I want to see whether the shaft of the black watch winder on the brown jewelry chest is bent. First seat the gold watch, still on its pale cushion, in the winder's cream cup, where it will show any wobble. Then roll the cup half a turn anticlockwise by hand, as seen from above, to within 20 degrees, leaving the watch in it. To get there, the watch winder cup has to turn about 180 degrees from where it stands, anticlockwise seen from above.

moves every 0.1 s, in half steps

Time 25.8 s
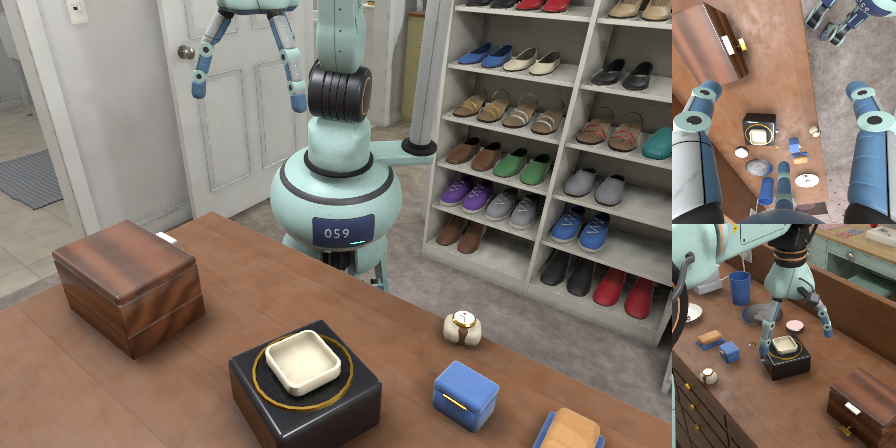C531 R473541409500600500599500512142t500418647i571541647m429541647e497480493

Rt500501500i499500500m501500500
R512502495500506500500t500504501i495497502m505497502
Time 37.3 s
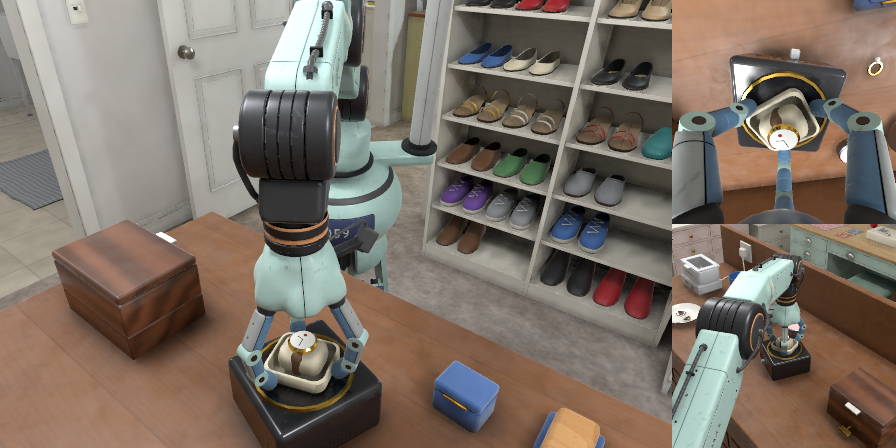C531 R488598347501600500527500404068t500457646i535520646m463522646e494526434

R500498500500400502500
R500498500500400500500
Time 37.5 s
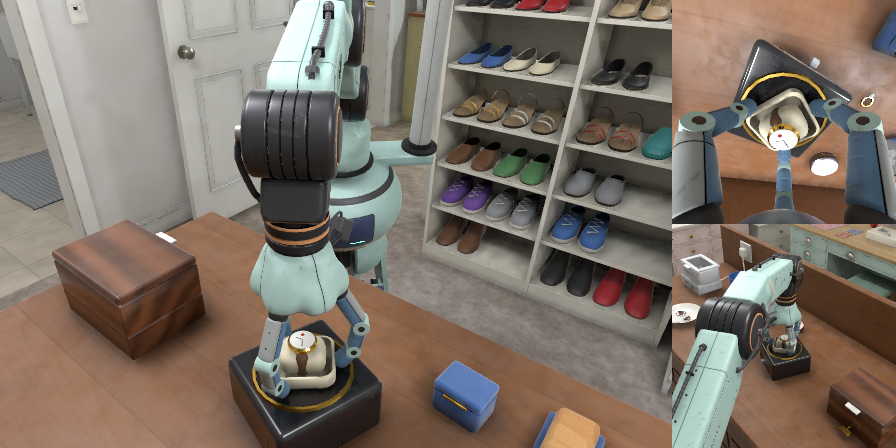C531 R488598347500600500561500421068t500457646i535520646m463522646e494526434

R500498500500400500500
R500498500500400500500m514488496
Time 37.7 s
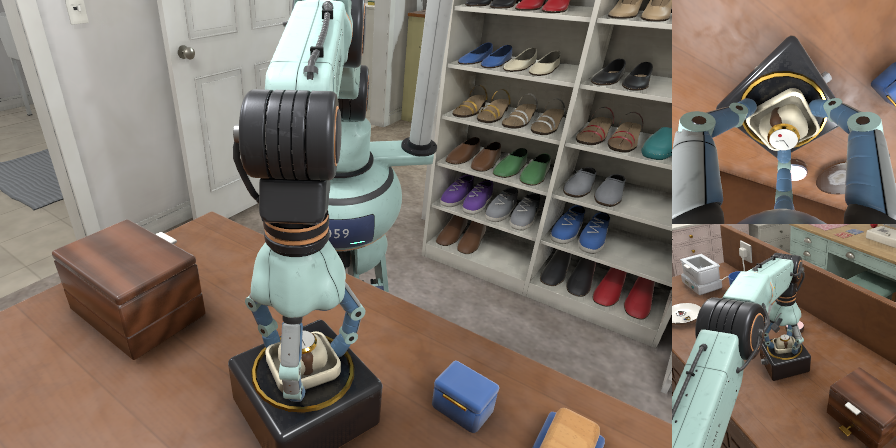C531 R488598348500600500586500449068t500457646i535520646m463522646e494526434

R500498500500400500500
R500498500500400500500
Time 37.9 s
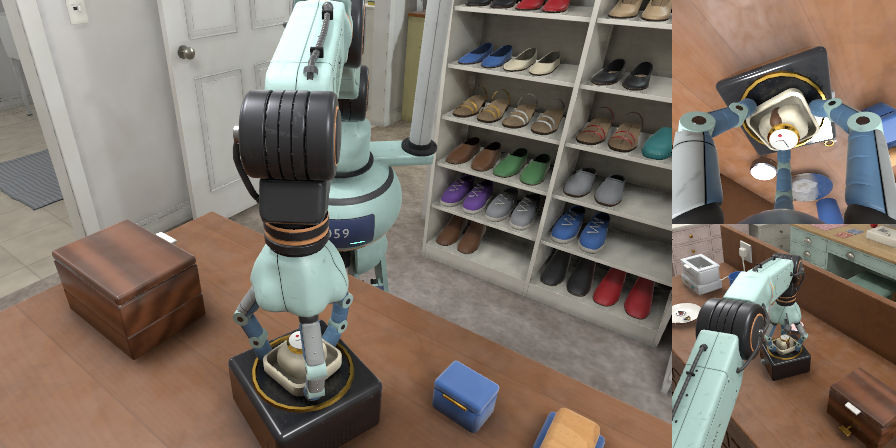C531 R488598348501600500597500475068t500457646i535520646m463521646e494526434

R500498500498402502500
R500498500498400502500
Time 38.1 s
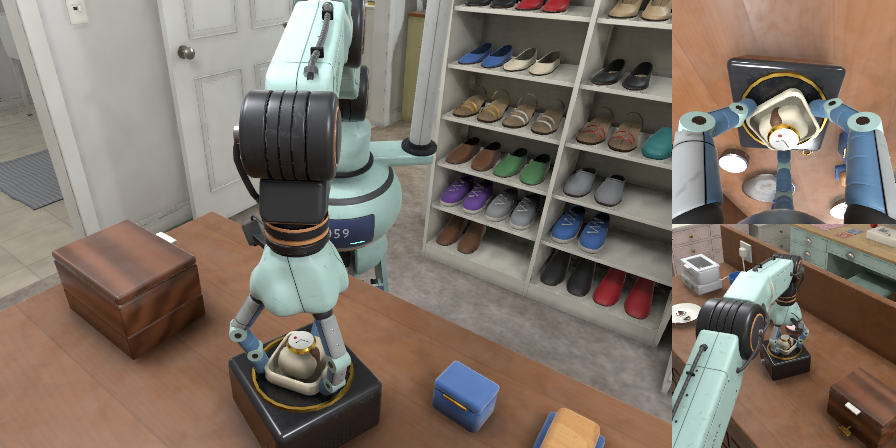C531 R488598348500600500599500513068t500457646i535520646m463521646e494526434

R500498500500402500500
R500498500500412500500
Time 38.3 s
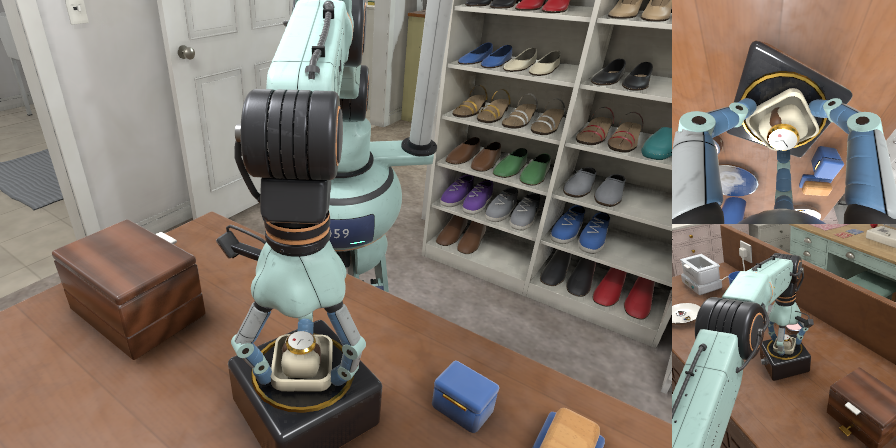C531 R488598348500600500582500557068t500456646i535520646m463521646e494526434

R500498500500424500500
R500498500500442500500
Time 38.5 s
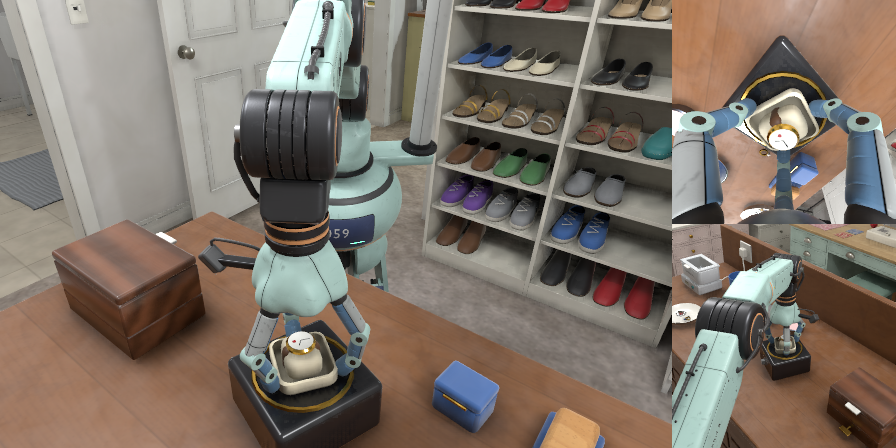C531 R488598348500600500563500578068t500456646i535520646m463521646e494526434

R500498500498458500500
R500498500498478500500
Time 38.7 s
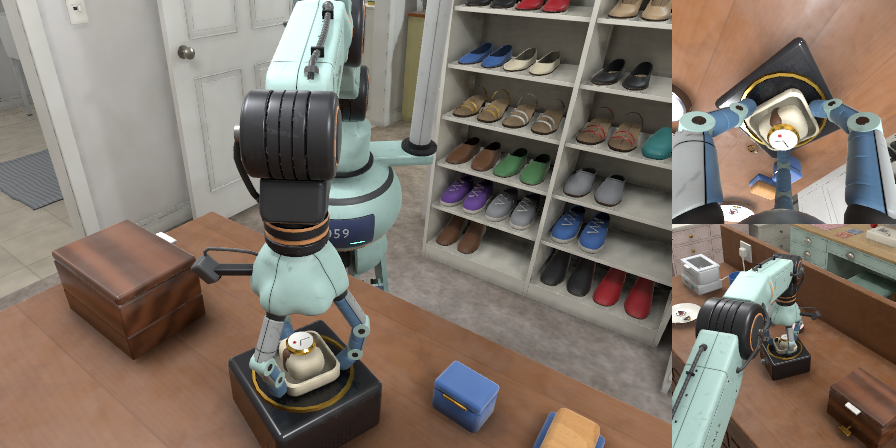C531 R488598348500600500548500587068t500456646i535520646m463521646e494526434

hold
hold
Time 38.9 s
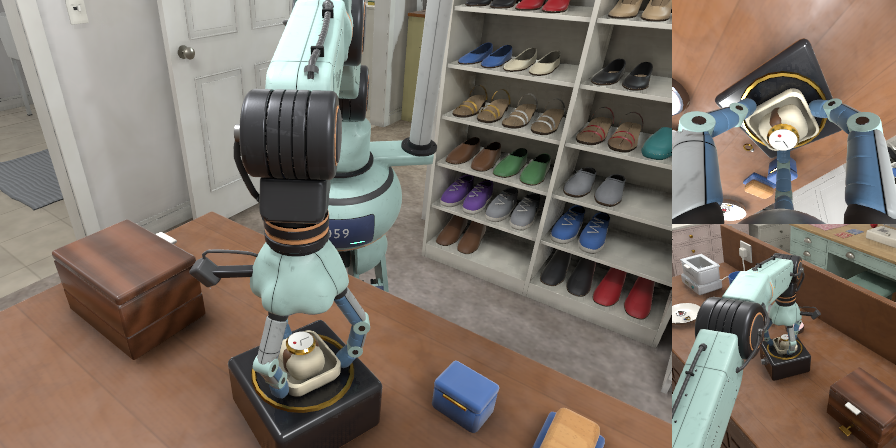C531 R488598348500600500546500589068t500456646i535520646m463521646e494525434

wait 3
R500496500500500500500
hold
Rt500513497i489492497
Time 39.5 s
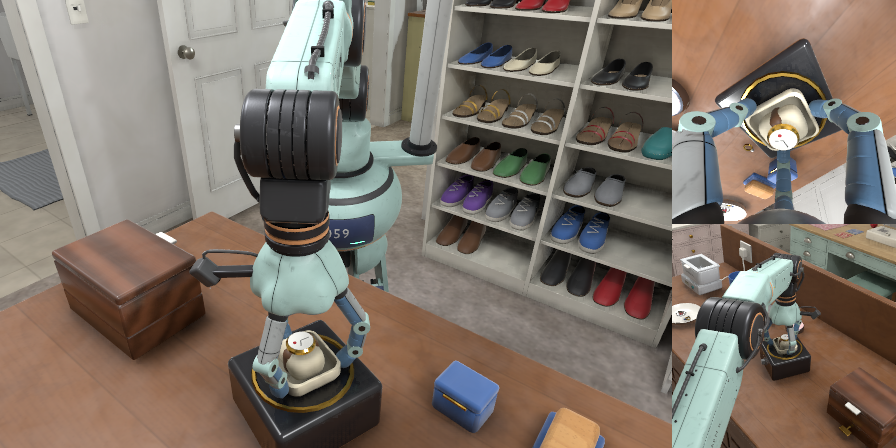C531 R488598348500600500546500589068t500456646i535520646m463521646e494526434

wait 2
Rt500506499i494496499m507494499
Rt500499500i499500500m500499500
Rt500498500i502501500m498501500
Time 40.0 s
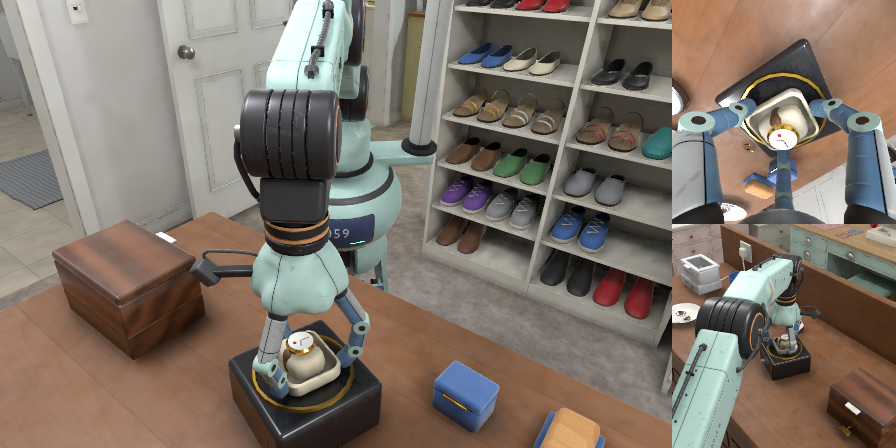C531 R488598348500600500546500589070t500456646i535520646m462521647e494526434

Rt500496500i503502500m497502500
Rt500496500i504502500m497502500
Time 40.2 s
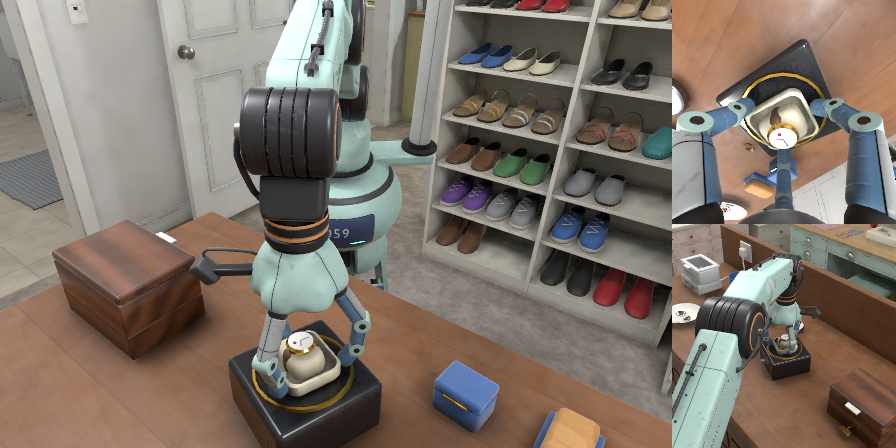C531 R488597348500600500546500589073t500454646i536521646m461522647e494525434

Rm497501500
Rt500499500i504502500
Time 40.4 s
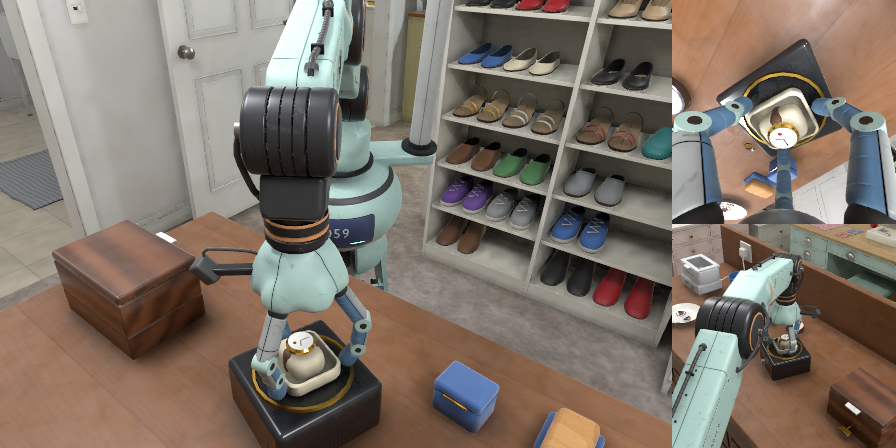C531 R488597348500600500546500589078t500451646i539522646m459523647e494525434

Ri503502500m499501500
R500492500t500496500i506504500m496503500
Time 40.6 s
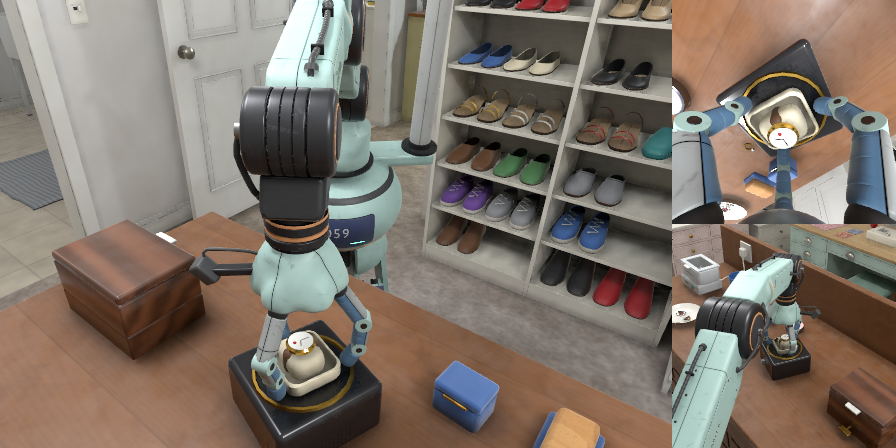C531 R488597348500600500546500589080t500451646i540523646m458523647e494525434

R500476500
R502454502t500492500i508505500m493505500
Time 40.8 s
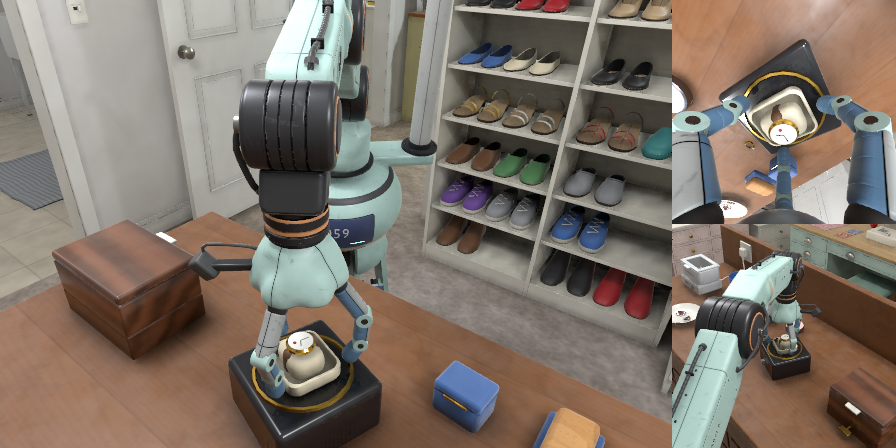C531 R488596347500600500546500589085t500449647i543525646m456525647e494525434

R501434506
R501420514t500492500i508505500m493504500
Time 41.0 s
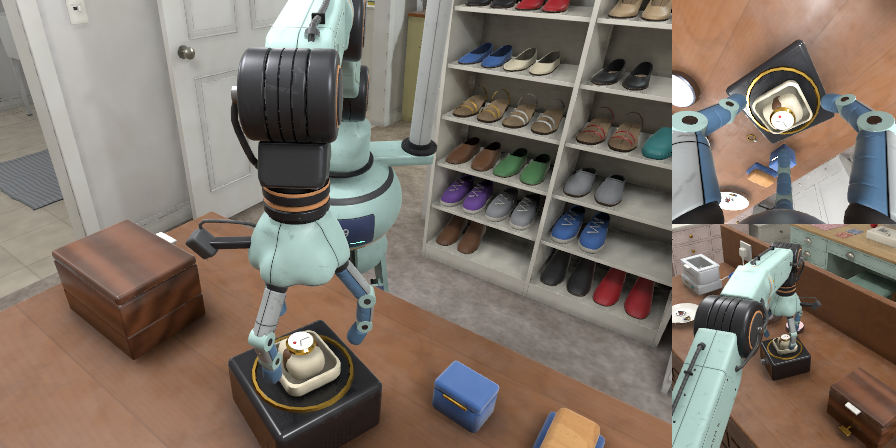C531 R488590348500600500546500589093t500445647i547527646m453527647e494524435

R500416522i505503500
R501422528
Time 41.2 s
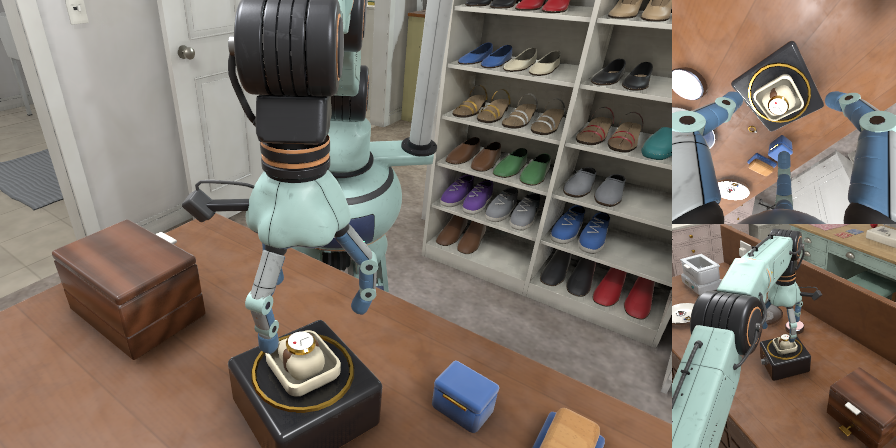C531 R488578350500600500546500589104t500440647i552530647m448530647e494520437

R501442530
R502464526
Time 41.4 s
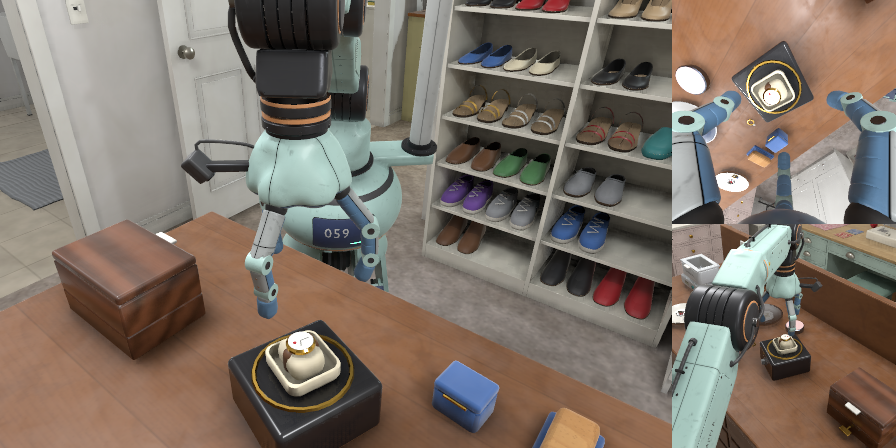C531 R488572354500600499546500589106t500439647i553531646m447530647e494515441

R502480518
R501490512
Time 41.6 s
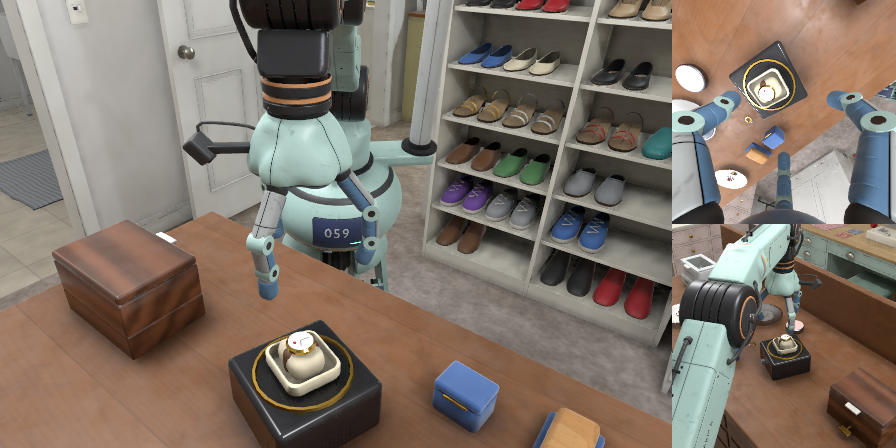C531 R488569356500600500546500589106t500439647i553531646m447530647e495513443

hold
hold
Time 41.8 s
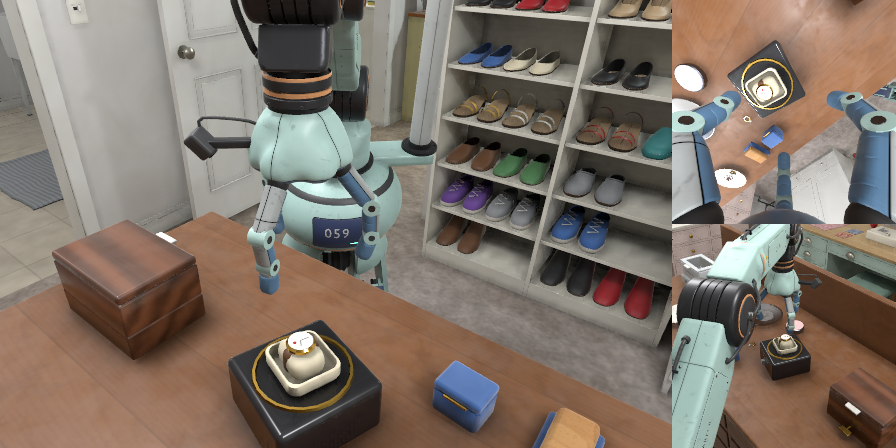C531 R488569356500600500546500589106t500439647i553531646m447530647e495512443

hold
hold
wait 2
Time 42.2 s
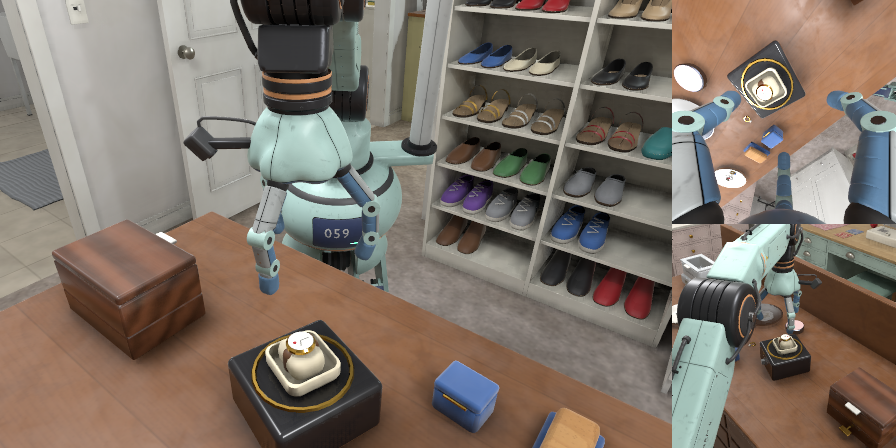C531 R488569356500600500546500589106t500439647i553531646m447530647e495512443

R500502500
hold
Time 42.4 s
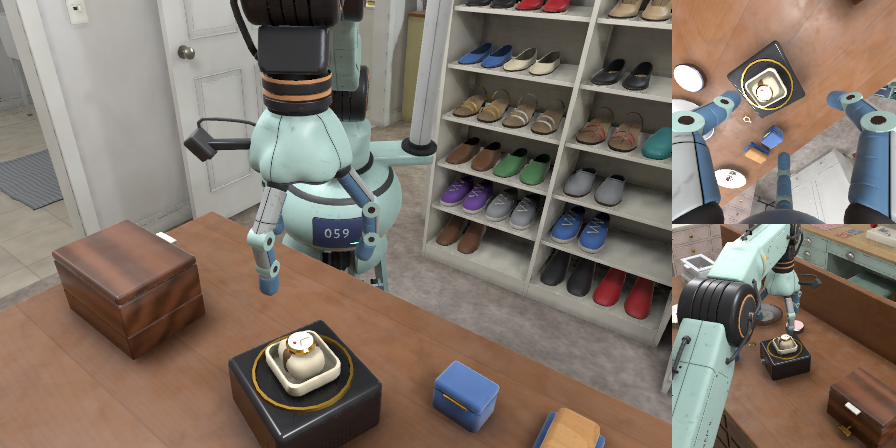C531 R488569356500600500546500589106t500439647i553531646m447530647e495512443

hold
hold
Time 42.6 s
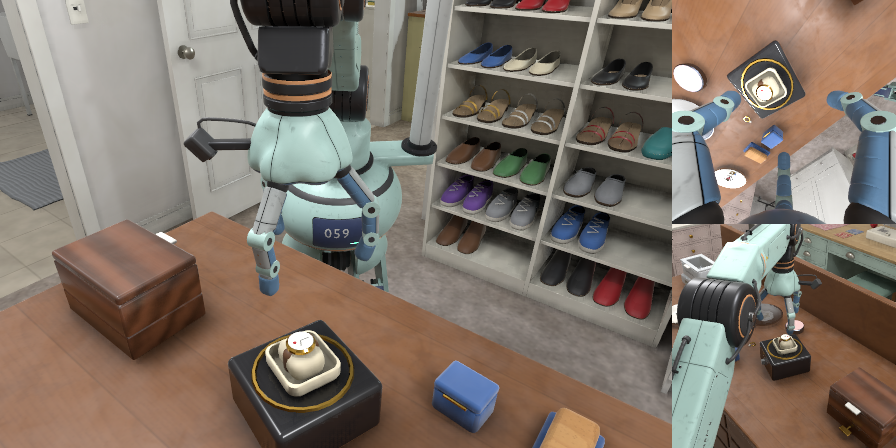C531 R488569356500600500546500589106t500439647i553531646m447530647e495512443

hold
hold
